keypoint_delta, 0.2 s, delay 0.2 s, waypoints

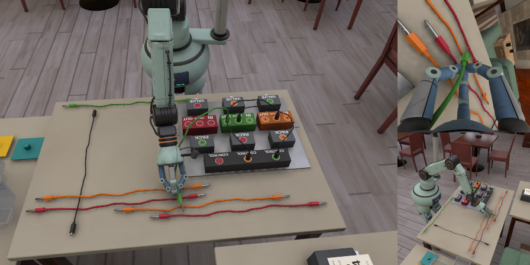R -70 851 471, 13 65 -75, -80 -38 -46, 0, tips 0 -10 144, 11 6 144, 1 -1 143. Base. Camera 884, 1 76 65, 100 -1 0

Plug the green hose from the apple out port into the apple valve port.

R500484500t500502501i497498500m502499501 B500500500
